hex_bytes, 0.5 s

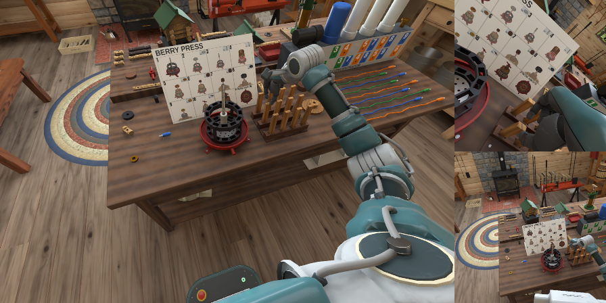R 158 470 580, 0 100 0, -34 0 94, 13, tips 15 27 125, 15 66 125, 6 44 74, -10 40 66, -21 39 60. Base. Camera 631, 0 82 58, 100 0 0

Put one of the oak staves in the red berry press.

80780C913800800800F138068478038067BF7FF800800800800800800800800800800800800
